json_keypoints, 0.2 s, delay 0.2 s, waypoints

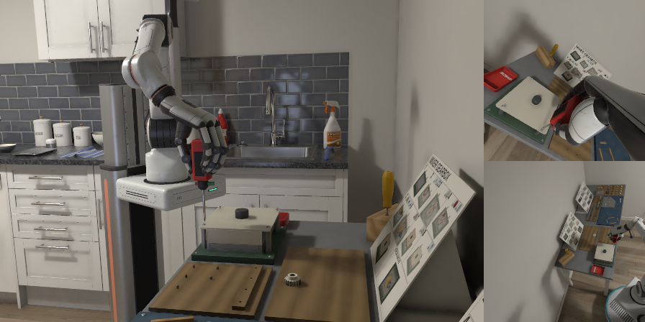R 522 -249 239, 5 0 -100, 86 50 4, 35, tips 22 39 176, 30 95 178, 6 95 178, -17 88 173, -39 91 155. Base. Camera 1460 -1108 471, -67 72 -17, 74 68 -2
{"arm": {"points": [515.8, -249.2, 358.8, 497.9, -262.8, 237.7, 545.6, -234.8, 240.1], "thumb": [22.1, 38.6, 175.8], "index": [29.6, 95.5, 178.4], "middle": [5.5, 95.0, 178.5], "ring": [-17.4, 88.1, 172.6], "little": [-39.4, 90.8, 155.0]}, "base": [0.0, 0.0, 0.000]}

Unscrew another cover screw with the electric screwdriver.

{"arm": {"points": [514.9, -249.1, 342.9, 503.3, -259.0, 222.2, 538.4, -238.4, 224.0], "thumb": [25.8, 75.6, 162.8], "index": [28.8, 71.9, 171.2], "middle": [6.0, 81.6, 173.8], "ring": [-17.4, 89.0, 172.7]}, "base": [0.2, -0.1, 0.000]}
